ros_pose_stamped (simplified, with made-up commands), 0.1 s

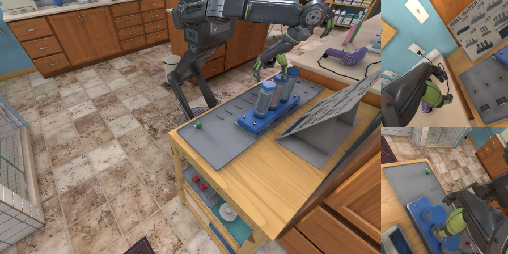R 565 -195 1019, 19 8 -98, -87 -44 -21, 72, tips 15 3 125, 24 90 125, 6 90 125, -10 40 66, -22 39 60. L 496 322 1047, 4 0 -100, -100 0 -4, 41, tips 15 -19 124, 23 -74 126, 6 -75 126, -10 -40 66, -22 -39 60. Base. Camera 863 -825 1379, -57 43 -70, 63 77 -3
right_pose: {position: {x: 0.5649, y: -0.1954, z: 1.0187}, orientation: {x: -0.847, y: 0.521, z: -0.061, w: 0.083}}
right_gripper: {position: 0.0722}
right_thumb: {thumb_x: 0.0148, thumb_y: 0.0029, thumb_z: 0.1246}
right_index: {index_x: 0.0241, index_y: 0.0898, index_z: 0.1254}
right_middle: {middle_x: 0.0062, middle_y: 0.0904, middle_z: 0.1248}
right_ring: {ring_x: -0.0100, ring_y: 0.0400, ring_z: 0.0659}
right_little: {little_x: -0.0215, little_y: 0.0387, little_z: 0.0598}
left_pose: {position: {x: 0.4958, y: 0.3219, z: 1.0474}, orientation: {x: -0.705, y: 0.708, z: -0.016, w: 0.013}}
left_gripper: {position: 0.0406}
left_thumb: {thumb_x: 0.0154, thumb_y: -0.0191, thumb_z: 0.1242}
left_index: {index_x: 0.0234, index_y: -0.0744, index_z: 0.1255}
left_middle: {middle_x: 0.0063, middle_y: -0.0750, middle_z: 0.1258}
left_ring: {ring_x: -0.0098, ring_y: -0.0402, ring_z: 0.0657}
left_little: {little_x: -0.0217, little_y: -0.0393, little_z: 0.0596}
base: {forward: 0.0000, left: 0.0000, turn_left: 0.000}

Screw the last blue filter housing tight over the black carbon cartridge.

right_pose: {position: {x: 0.5660, y: -0.1975, z: 1.0186}, orientation: {x: -0.948, y: 0.302, z: -0.042, w: 0.089}}
right_gripper: {position: 0.0720}
right_thumb: {thumb_x: 0.0151, thumb_y: 0.0030, thumb_z: 0.1247}
right_index: {index_x: 0.0241, index_y: 0.0906, index_z: 0.1253}
right_middle: {middle_x: 0.0062, middle_y: 0.0906, middle_z: 0.1248}
right_ring: {ring_x: -0.0100, ring_y: 0.0399, ring_z: 0.0659}
right_little: {little_x: -0.0213, little_y: 0.0387, little_z: 0.0599}
left_pose: {position: {x: 0.4959, y: 0.3217, z: 1.0477}, orientation: {x: -0.705, y: 0.709, z: -0.016, w: 0.013}}
left_thumb: {thumb_x: 0.0153, thumb_y: -0.0185, thumb_z: 0.1243}
left_index: {index_x: 0.0236, index_y: -0.0752, index_z: 0.1256}
left_middle: {middle_x: 0.0063, middle_y: -0.0753, middle_z: 0.1258}
left_ring: {ring_x: -0.0098, ring_y: -0.0402, ring_z: 0.0658}
left_little: {little_x: -0.0213, little_y: -0.0392, little_z: 0.0589}
base: {forward: 0.0001, left: 0.0001, turn_left: 0.000}
